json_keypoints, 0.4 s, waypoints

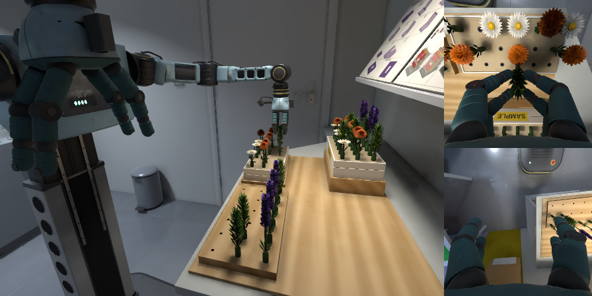R 439 -250 346, 0 0 -100, 0 100 0, 112, tips 19 -66 131, 19 66 131, -19 66 131, -19 -66 131. L 509 493 172, 0 0 -100, -9 100 0, 15, tips 18 15 130, 19 -16 130, -19 -15 130, -19 15 130. Base. Camera 685 -422 413, -41 85 -32, 91 42 -6
{"right": {"points": [438.7, -250.2, 466.5, 438.5, -316.2, 346.6, 438.5, -184.5, 346.4], "thumb": [18.6, -65.9, 131.1], "index": [18.6, 65.7, 131.2], "middle": [-18.6, 65.7, 131.2], "ring": [-18.6, -65.7, 131.2]}, "left": {"points": [508.4, 493.4, 292.3, 507.2, 510.7, 172.3, 510.4, 476.2, 172.3], "thumb": [18.3, 15.3, 130.1], "index": [18.6, -15.5, 130.1], "middle": [-18.6, -14.6, 130.1], "ring": [-18.6, 15.4, 129.9]}, "base": [0.0, 0.0, 0.000]}

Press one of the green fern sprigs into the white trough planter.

{"right": {"points": [438.5, -250.6, 466.4, 438.4, -316.6, 346.4, 438.5, -184.9, 346.3], "thumb": [18.6, -65.8, 131.2]}, "left": {"points": [509.1, 494.1, 274.3, 507.8, 503.5, 154.2, 509.8, 483.4, 154.3], "thumb": [17.9, 12.1, 129.0], "index": [19.6, -9.5, 128.1], "middle": [-17.6, -6.6, 127.0], "ring": [-17.6, 7.7, 127.0]}, "base": [-0.1, 0.0, 0.000]}
